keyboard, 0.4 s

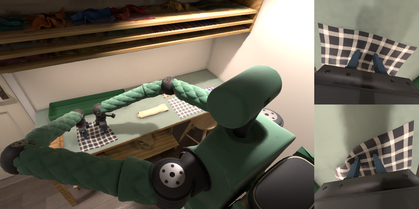R -355 1030 822, 1 100 0, 44 0 -90, 38. L -480 1029 764, 0 100 0, -45 0 90, 39. Base. Camera 1045, 3 68 74, 100 -4 0

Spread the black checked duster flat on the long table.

R> f2 L> f2 x3
